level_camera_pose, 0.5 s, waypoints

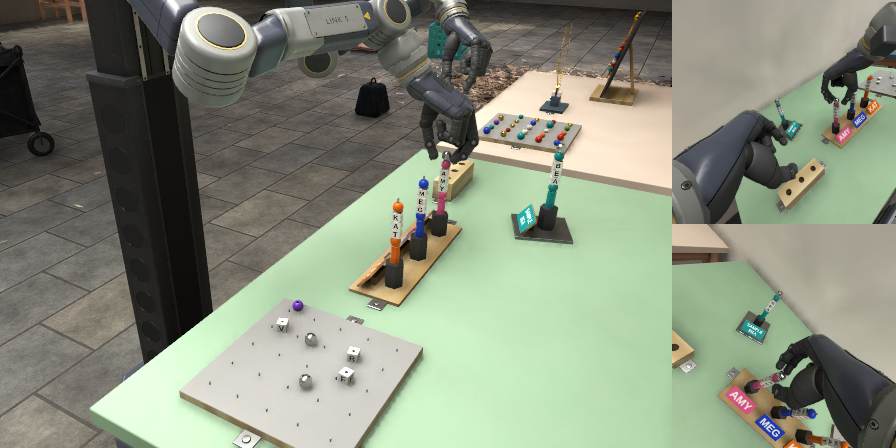R 183 340 901, 0 100 -1, 95 0 -30, 21, tips 15 29 124, 24 65 125, 6 64 125, -10 40 65, -21 39 58. L 242 282 1130, -21 91 -36, -63 15 76, 18, tips 15 -23 124, 15 -71 126, 6 -43 74, -10 -40 66, -21 -39 59. Base. Camera 487, 0 47 88, 100 0 0
R546585475500600499595500470021t500500500i500500500m500500500r500500500l500500500 L560571533479591464437515576018t500500500i500500500m500500500r500500500l500500500 B500500500

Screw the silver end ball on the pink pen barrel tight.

R546585475500600500586500552021i500499500r500500501 Li500501499
